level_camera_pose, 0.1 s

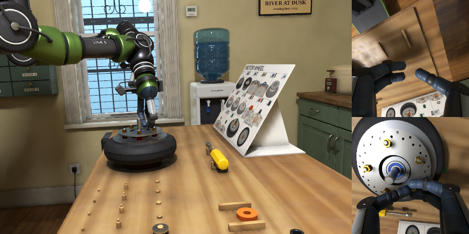R -83 180 815, 1 100 1, -34 -1 94, 0, tips 0 -7 127, 12 5 129, -12 5 129. L -138 115 1152, 0 100 0, 42 0 91, 16, tips 0 17 129, 12 -16 131, -12 -16 131. Base. Camera 284, -1 18 98, 100 4 0
R479545454501600501466499594000t500500500i500500500m500500500 L465529538500600500542500591016t500500500i500500500m500500500 B500500500

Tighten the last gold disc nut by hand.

R479545454500600499491501600000t500505498i500497499m500498499 Lm500501500
